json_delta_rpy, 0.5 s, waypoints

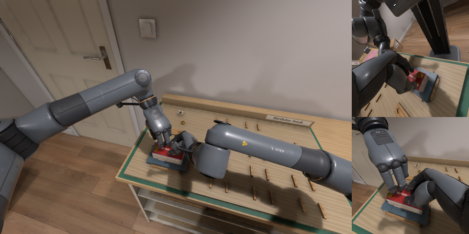R 457 25 93, 14 60 -79, 97 -23 0, 14, tips 17 32 124, 25 62 124, 6 62 125, -13 40 66. L 478 80 111, 0 -1 -100, 75 66 -1, 28, tips 17 -25 123, 26 -69 125, 6 -69 124, -13 -40 66. Base. Camera 132 3 558, 73 2 -68, 3 -100 0

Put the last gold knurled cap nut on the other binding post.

{"right": {"position": {"x": 0.2, "y": -0.3, "z": -2.7}, "rotation": {"roll": 0.0, "pitch": 0.3, "yaw": 0.0}, "grip": 0.15, "thumb": {"thumb_x": -0.1, "thumb_y": 0.0, "thumb_z": 0.2}, "index": {"index_x": -0.1, "index_y": 0.2, "index_z": 0.0}, "middle": {"middle_x": 0.0, "middle_y": 2.5, "middle_z": 1.6}, "ring": {"ring_x": 0.0, "ring_y": 0.2, "ring_z": 0.7}}, "left": {"position": {"x": 72.7, "y": -34.1, "z": -8.6}, "rotation": {"roll": 0.5, "pitch": -0.2, "yaw": 33.1}, "thumb": {"thumb_x": -0.2, "thumb_y": 0.3, "thumb_z": 0.0}, "index": {"index_x": -0.2, "index_y": -0.1, "index_z": 0.0}, "middle": {"middle_x": 0.0, "middle_y": -0.1, "middle_z": 0.0}, "ring": {"ring_x": -0.1, "ring_y": 0.4, "ring_z": -0.5}}}
